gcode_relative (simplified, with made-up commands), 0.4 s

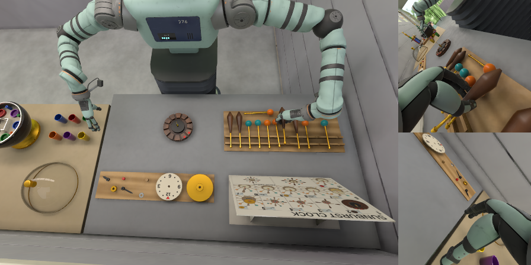R 379 -362 840, 0 -1 -100, 99 11 0, 81, tips 13 -10 103, 18 89 104, 3 90 105. L 364 452 800, 0 1 -100, 4 100 1, 12, tips 13 -27 104, 20 -53 105, 6 -51 105. Base. Camera 731 146 1619, -35 -7 -93, -4 100 -6

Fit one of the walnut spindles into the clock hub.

T2 G91 G1 X-24.3 Y-102.4 Z5.4 A0.2 B0.0 C-11.0 S0.0
